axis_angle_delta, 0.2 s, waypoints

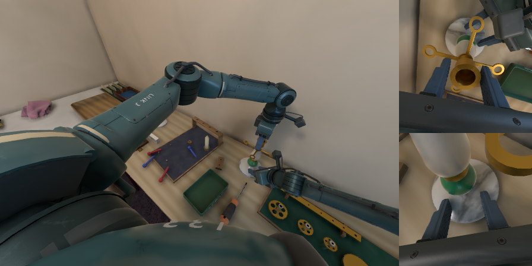R 533 13 33, 50 50 -71, 71 -71 0, 44. L 556 39 177, 0 -1 -100, -100 10 0, 43. Base. Head 32 42. Camera 99 45 576, 63 40 -67, 54 -84 0

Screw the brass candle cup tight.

right position: -0.1 -0.1 -0.8; rotation: -0.88 0.47 -0.10 0.9; gripper: 4.4
left position: 0.1 0.0 -0.1; rotation: -0.29 0.47 -0.83 0.4
base: 0.0 0.0 0.0
